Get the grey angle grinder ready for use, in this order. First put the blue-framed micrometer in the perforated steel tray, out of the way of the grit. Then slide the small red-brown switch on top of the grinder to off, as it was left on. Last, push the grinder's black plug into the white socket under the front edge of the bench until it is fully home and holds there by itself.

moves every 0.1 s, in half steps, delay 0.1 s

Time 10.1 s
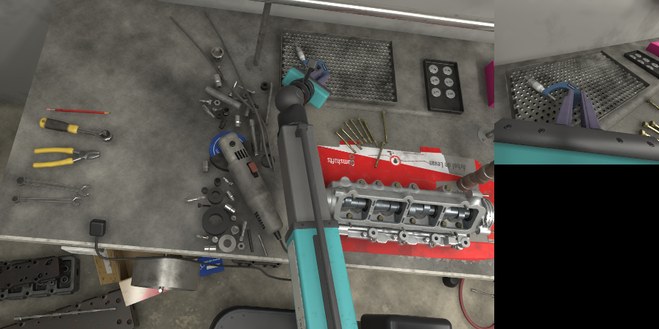C569 R580752416552554566578500438024e545710345

hold
hold
R498488498
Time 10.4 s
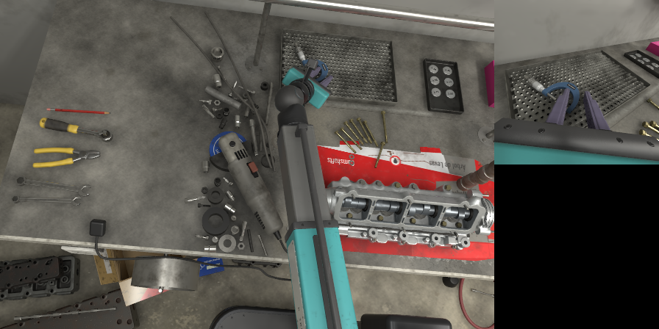C569 R581752416552554566578500438034e545710345

R498472496
R497446494
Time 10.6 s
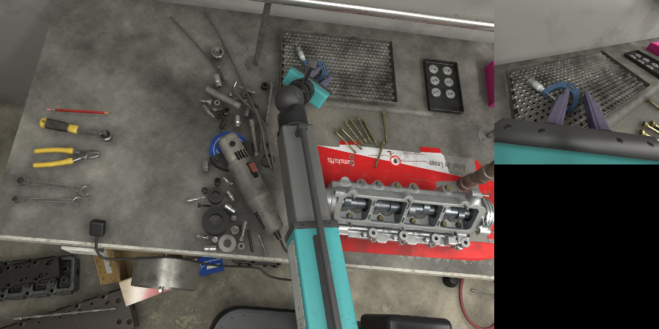C569 R580750416552554566578500437034e545708345

R493428489500502500506
R478422472500504500500
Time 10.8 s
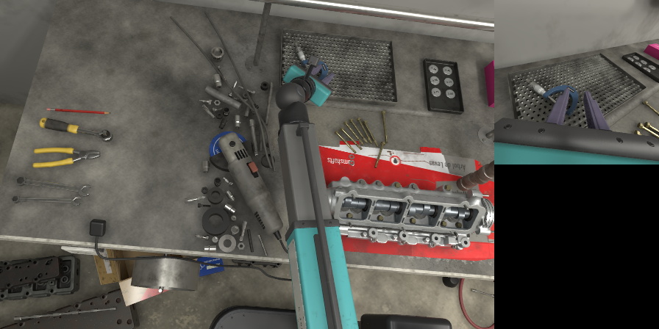C569 R580744415552554565578500437034e545701344

R464428451500506500500
R450452431500508500500
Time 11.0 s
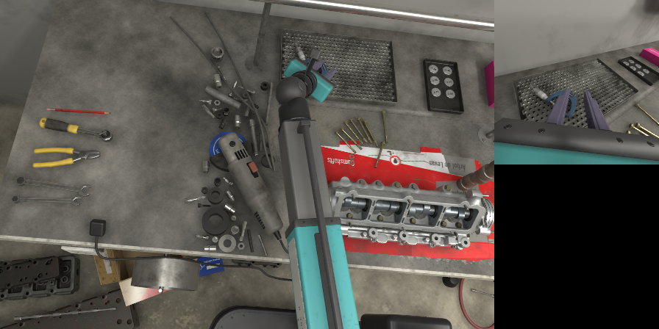C569 R577736411553555564577500436040e541695340

R443478418498512502500
R438494412498514502500
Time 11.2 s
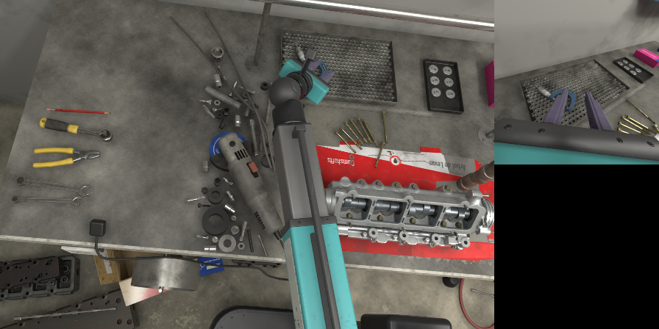C569 R573732406555555563576500435040e538693337

R438500412498514500500
R438502412498512500500
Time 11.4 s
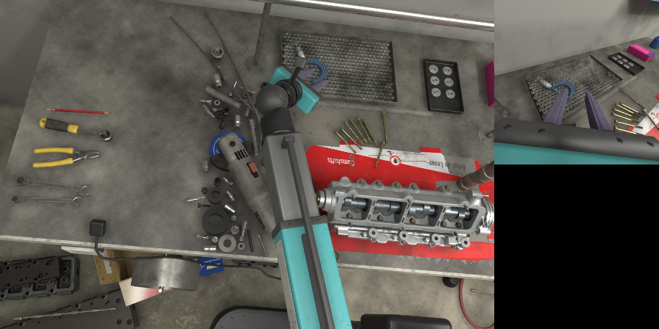C569 R565731394558556560571501430040e527691326

R438502412498514502500
R438502412500514502500
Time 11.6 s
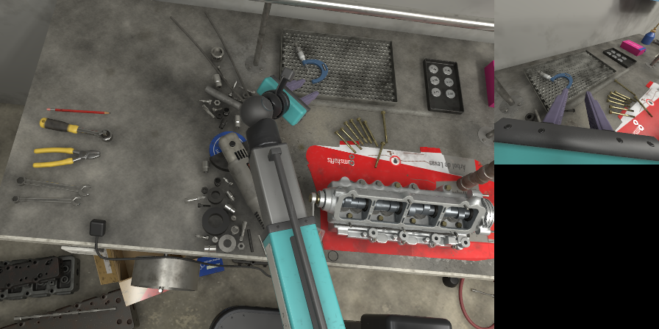C569 R559731385560556557568500427040e521691320

R438502412500514502500
R438502412498512502500
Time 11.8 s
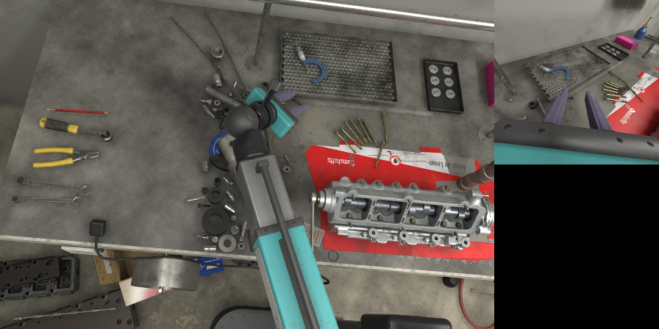C569 R552731376563556554565501424040e514691313

R438500412498512502500
R438502412498514502500
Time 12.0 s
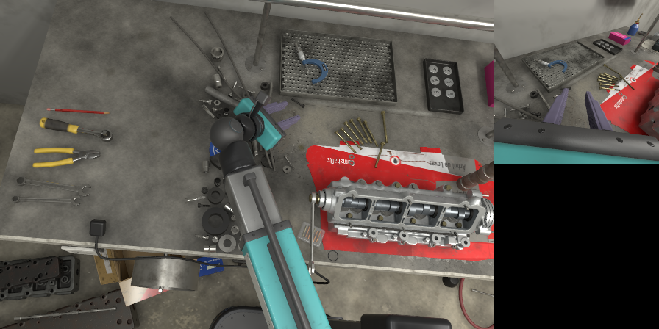C569 R545732367565557551561501421040e508691306

R438502412498514502500
R438502412498514502500
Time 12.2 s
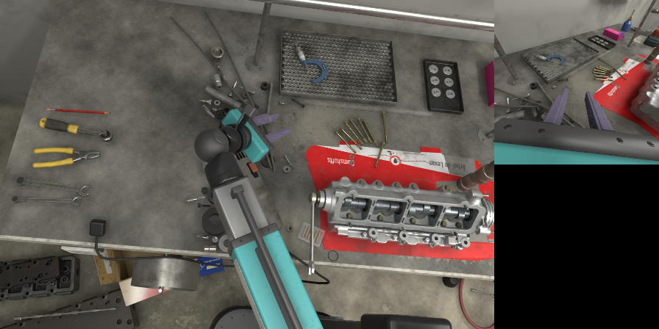C569 R539732357567557547557501418040e501691300

R438500412498514502500
R443500418498512502500
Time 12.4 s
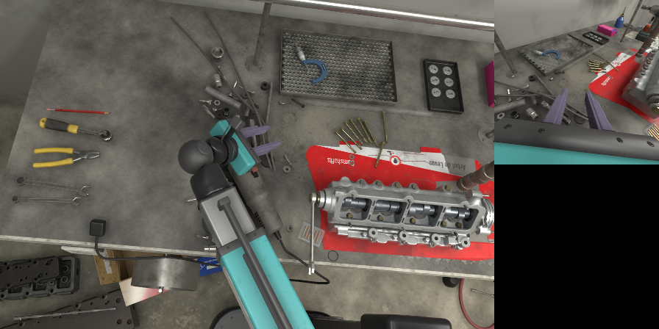C569 R534732350568558545555501416040e498691297

R450502431498510502500
R464502451498508500500
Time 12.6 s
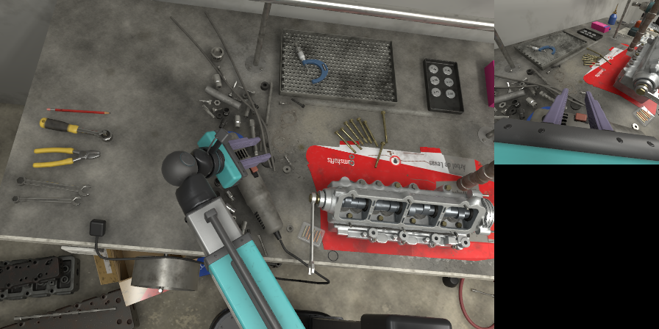C569 R526732339570558541550501414040e490690289

R477502468498506500500
R487500485
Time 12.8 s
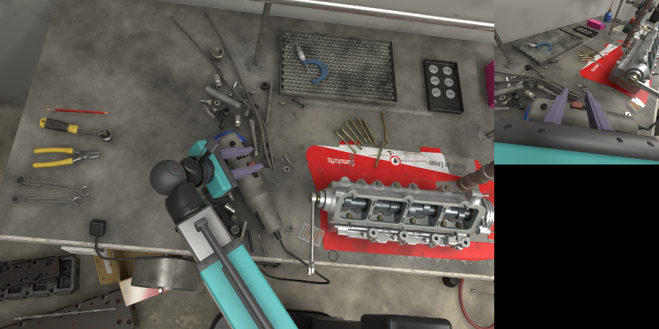C569 R523732335571558539548501412040e487690286

hold
hold
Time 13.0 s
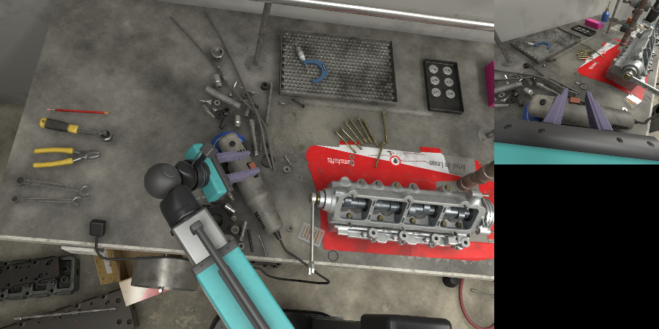C569 R522732334571559539547500412040e487690286

R500500500
hold
R504504500
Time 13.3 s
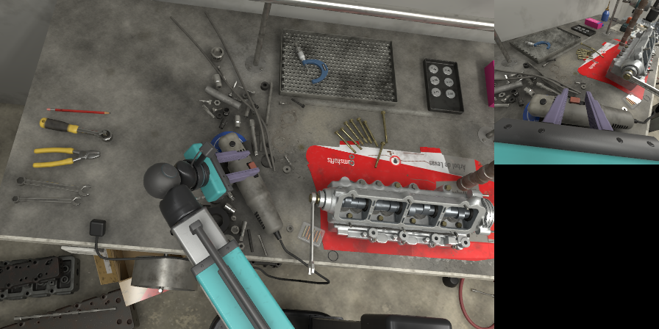C569 R522732334571559538547500412040e487690286

R508514503
R513524507
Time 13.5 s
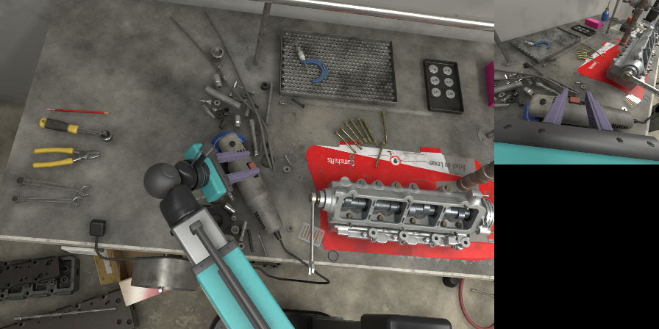C569 R523732334571559538547500412040e487691286

R519532510
R517532508
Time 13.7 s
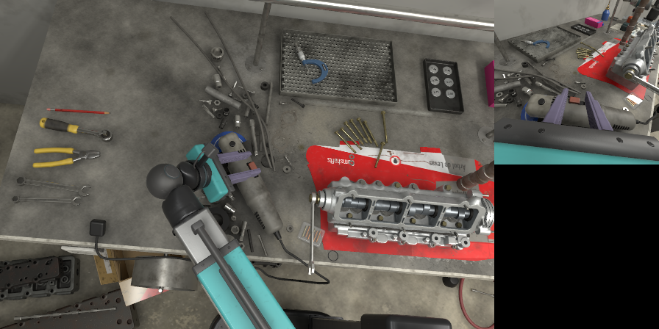C569 R524735334571559538547500412040e489694287

R510528503
R504522498
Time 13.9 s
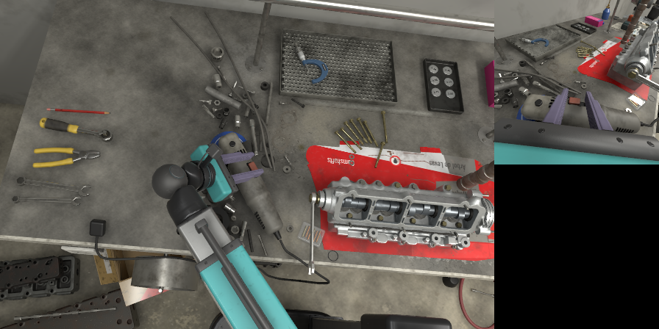C569 R526739335571559538547500412040e490696288

R505512492
R507506489
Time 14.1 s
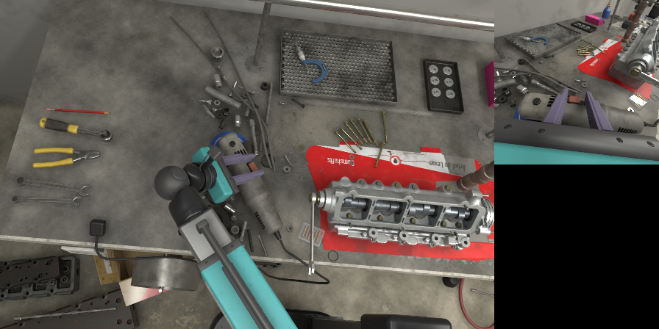C569 R526741335571559538547500412040e490698287

R507502485
R508502483
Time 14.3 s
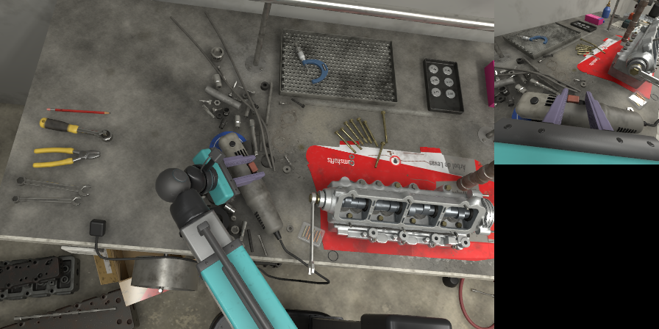C569 R527741334571559539547501412040e491698286

R507500485
R505500488
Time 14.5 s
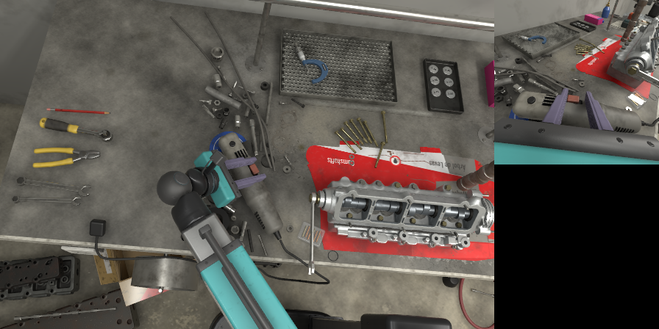C569 R528741332571559539547501412040e492698284

R503500492
hold
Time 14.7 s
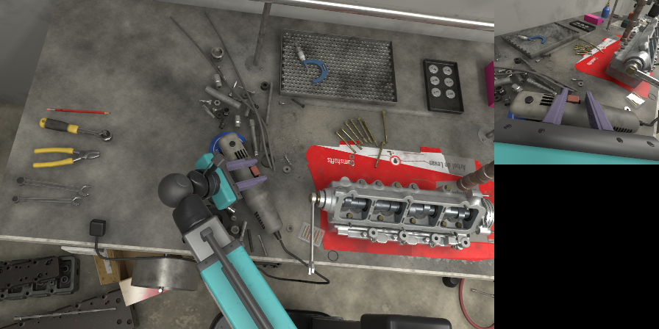C569 R528741332571559539548501412041e492698284

hold
R498488496
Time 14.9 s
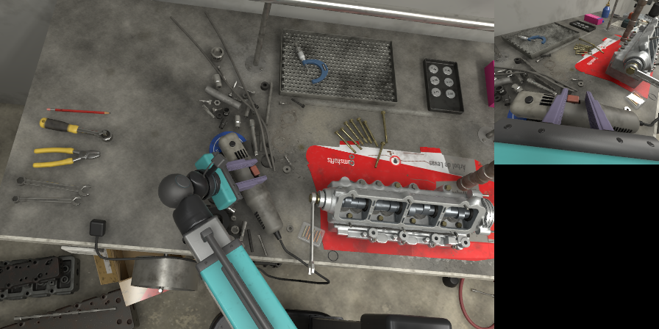C569 R528741332571559539548501412041e492698283

R490474497498502500519
R471456489496498502500
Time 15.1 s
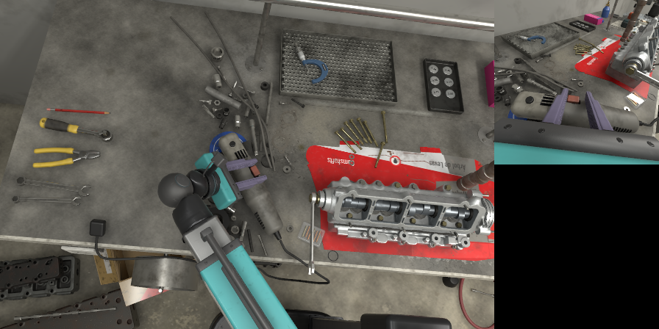C569 R527739332571559539547501412040e491696284

R446448481496490502500
R420466471494480503500
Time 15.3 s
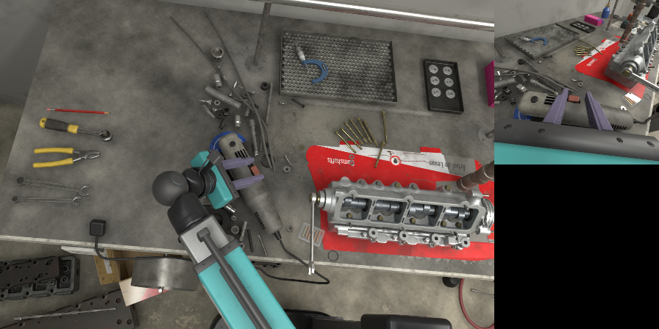C569 R522734330569560540550500413040e488691282

R401488463491474505500
R391502460489470507500
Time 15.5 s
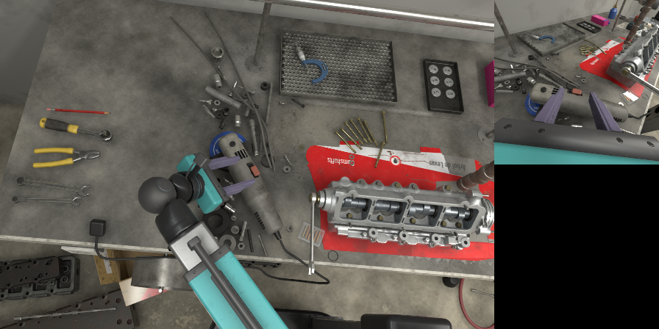C569 R515732327566562543556498417060e486689279

R389506460487468507500
R389510458487468507500
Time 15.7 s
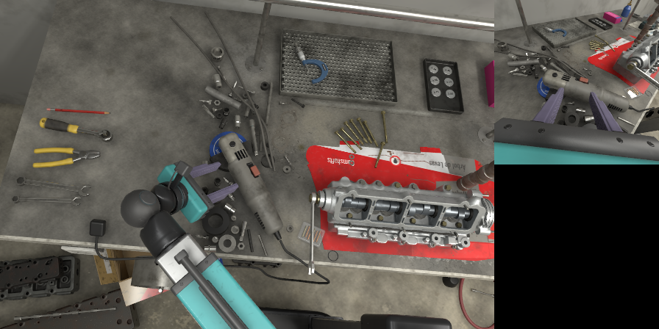C569 R500732322557566548567496426060e477686270

R389508458489468509500
R387508458489468509500
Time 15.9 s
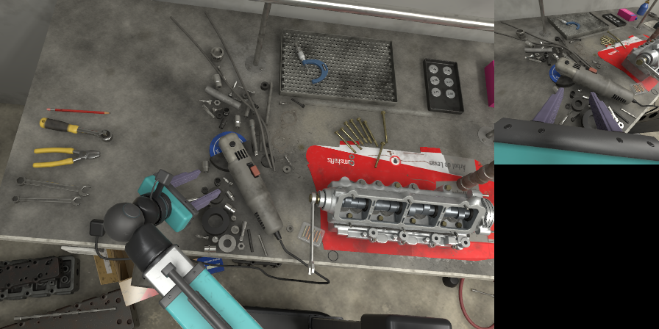C569 R489733317550569552575495434060e472685264

R389508458487468509500
R387508458487468509500
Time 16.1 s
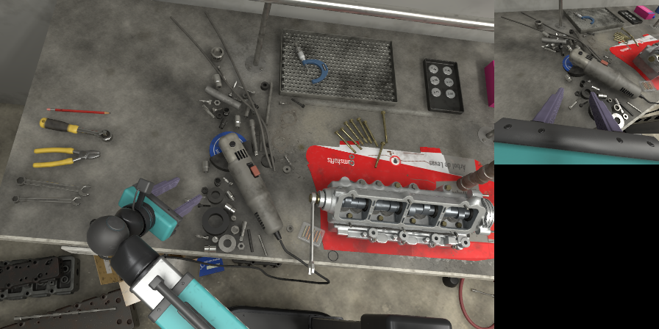C569 R480734314544572554581495441060e470684261

R388506456489468509500
R390506456489468507500
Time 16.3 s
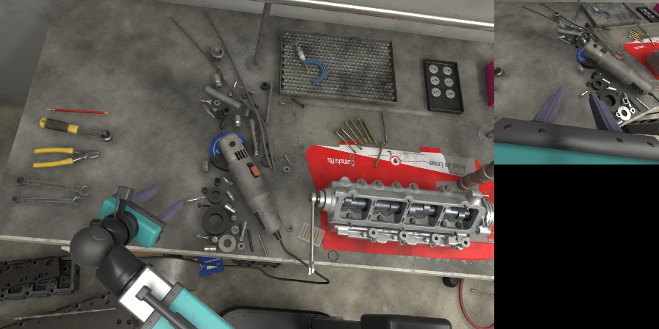C569 R465735308533576556589495454060e462682255

R390508456489466507500
R388508456487466509500
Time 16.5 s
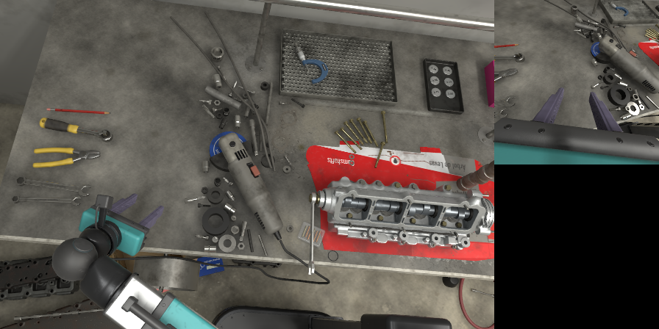C569 R453736303525579556594496465060e457681251

R390508456487468509500
R397514458489472507500
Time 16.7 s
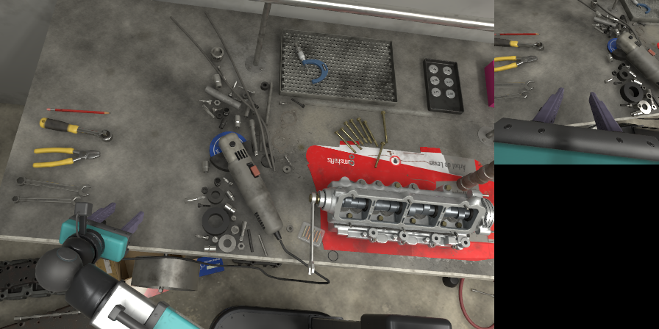C569 R445736300518581555596497474060e455681249

R409520462491474507500
R434518472493480505500
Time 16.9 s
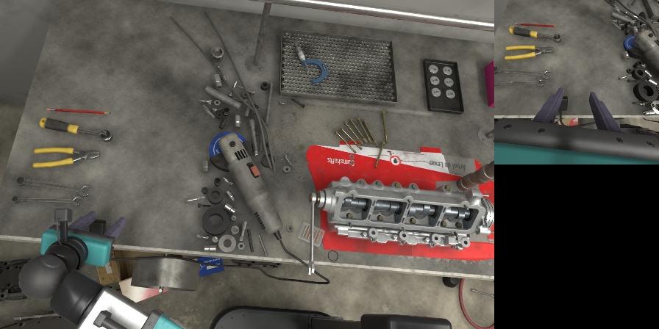C569 R434738296511584554599498483060e450680247

R461514484496488504500
R481508492
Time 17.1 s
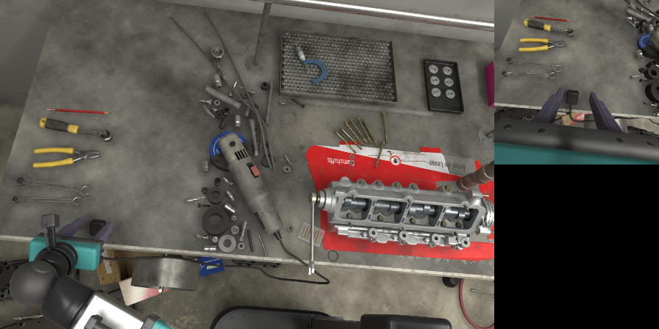C569 R428740293506585553599499490060e446681245

hold
R500500500
